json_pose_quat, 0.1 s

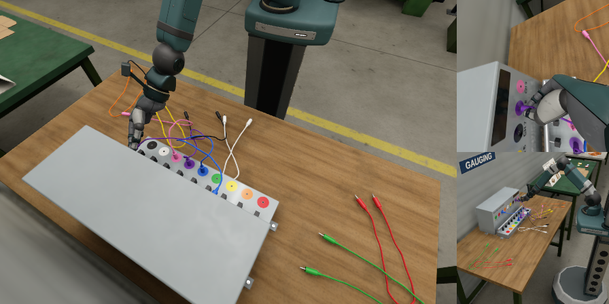R 714 -210 985, 91 22 -35, -11 -68 -72, 0, tips 16 38 123, 17 58 125, 6 44 64. Camera 929 136 1447, -51 -20 -83, -35 94 -1
{"arm": {"position": [0.714, -0.210, 0.985], "rotation": [0.303, -0.780, 0.259, -0.483], "gripper": 0.000, "thumb": [0.016, 0.038, 0.123], "index": [0.017, 0.058, 0.125], "middle": [0.006, 0.044, 0.064]}}

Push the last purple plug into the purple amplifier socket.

{"arm": {"position": [0.725, -0.210, 0.988], "rotation": [0.302, -0.779, 0.258, -0.485], "thumb": [0.019, 0.065, 0.110], "index": [0.022, 0.029, 0.110], "middle": [0.006, 0.045, 0.063]}}
